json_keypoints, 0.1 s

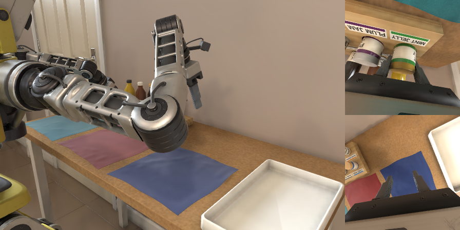R 314 -438 203, 32 -14 -94, -41 -91 0, 54. L 590 75 64, 62 -15 -77, 24 97 0, 53. Base. Camera -367 -769 426, 82 47 -33, 50 -87 0
{"right": {"points": [275.8, -421.1, 315.6, 328.6, -404.1, 203.0, 298.6, -471.4, 202.9]}, "left": {"points": [514.9, 93.6, 155.8, 598.4, 110.9, 63.8, 581.0, 39.9, 63.8]}, "base": [0.0, 0.0, 0.000]}

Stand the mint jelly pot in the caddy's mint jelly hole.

{"right": {"points": [275.4, -421.3, 315.4, 328.3, -404.4, 202.8, 298.3, -471.7, 202.7]}, "left": {"points": [514.7, 93.4, 152.5, 597.0, 105.7, 60.5, 582.0, 44.4, 60.5]}, "base": [-0.1, 0.0, 0.000]}
